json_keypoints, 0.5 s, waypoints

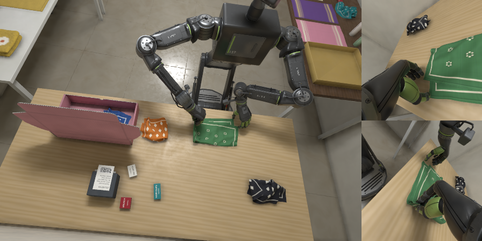R 393 -187 43, 13 -2 -99, 1 100 -2, 0, tips 16 34 125, 22 49 125, 6 49 126, -12 47 122, -28 49 109. L 374 62 32, 1 1 -100, -83 -56 -1, 50, tips 15 -14 125, 21 -79 126, 4 -79 125, -13 -80 121, -28 -82 109. Base. Camera 905 -343 1082, -43 6 -90, -8 99 10
{"right": {"points": [376.7, -184.9, 161.6, 392.5, -197.3, 42.8, 392.7, -177.3, 42.5], "thumb": [15.5, 34.3, 124.8], "index": [22.1, 49.2, 125.4], "middle": [6.1, 49.1, 125.7], "ring": [-12.3, 47.3, 121.9], "little": [-27.6, 48.9, 109.4]}, "left": {"points": [373.0, 60.9, 151.9, 345.2, 42.6, 31.4, 403.2, 81.6, 32.4], "thumb": [14.9, -14.2, 124.6], "index": [20.8, -79.2, 125.5], "middle": [3.8, -79.0, 125.3], "ring": [-12.7, -80.1, 121.4], "little": [-27.8, -81.5, 109.2]}, "base": [0.0, 0.0, 0.000]}

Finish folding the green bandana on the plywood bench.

{"right": {"points": [376.7, -185.0, 161.1, 392.5, -197.3, 42.4, 392.7, -177.3, 42.0], "thumb": [18.8, 64.7, 111.9], "index": [18.6, 31.6, 117.0], "middle": [5.2, 39.9, 120.6], "ring": [-12.2, 47.8, 121.8], "little": [-27.6, 49.1, 109.4]}, "left": {"points": [370.5, 60.6, 131.4, 343.1, 41.7, 11.0, 400.2, 82.1, 11.9], "thumb": [14.8, -13.5, 124.2], "index": [20.8, -79.1, 125.2], "middle": [3.9, -79.6, 125.2], "little": [-27.8, -81.7, 109.1]}, "base": [-0.1, 0.2, 0.000]}
